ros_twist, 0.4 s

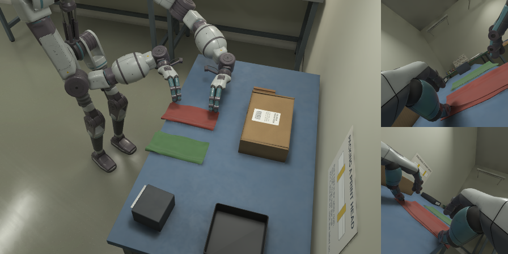R 617 49 883, 55 -40 -74, 58 -46 68, 48, tips 22 46 153, 30 114 155, 6 115 155. L 804 107 883, 29 -60 -74, -34 66 -67, 48, tips 21 -46 153, 30 -114 155, 6 -114 155. Base. Camera 1405 -814 1939, -43 53 -74, 78 62 0

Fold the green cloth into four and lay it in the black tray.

right_twist: {linear: {x: -0.018, y: 0.043, z: 0.014}, angular: {x: 0.00, y: 0.00, z: 0.00}}
right_gripper: {position: 0.048}
right_thumb: {thumb_x: 0.000, thumb_y: 0.000, thumb_z: 0.000}
right_index: {index_x: 0.000, index_y: 0.000, index_z: 0.000}
right_middle: {middle_x: 0.000, middle_y: 0.000, middle_z: 0.000}
left_twist: {linear: {x: -0.016, y: 0.044, z: 0.015}, angular: {x: 0.00, y: 0.00, z: 0.00}}
left_gripper: {position: 0.048}
left_thumb: {thumb_x: 0.000, thumb_y: 0.000, thumb_z: 0.000}
left_index: {index_x: 0.000, index_y: 0.000, index_z: 0.000}
left_middle: {middle_x: 0.000, middle_y: 0.000, middle_z: 0.000}
cmd_vel: {linear: {x: 0.000, y: 0.000}, angular: {z: 0.000}}
